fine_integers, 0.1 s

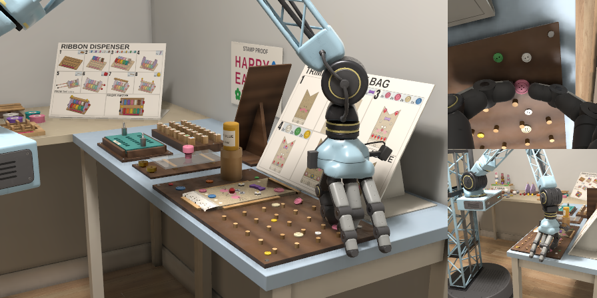R 635 -381 5, 0 -1 -100, -46 -89 1, 16, tips 0 -21 158, 30 117 163, 0 18 160, -30 116 164. Base. Camera -202 -1001 426, 64 72 -26, 75 -66 0
63514,-38066,519,30403,-7326,-5,1552,0,-2132,15757,3034,11744,16263,0,1750,16005,-3034,11638,16367,0,0,0

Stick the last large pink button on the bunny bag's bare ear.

63634,-37643,2382,30338,-7591,-8,1350,0,-2120,15742,3034,11709,16290,0,1606,15968,-3034,11725,16339,-18,-1,1
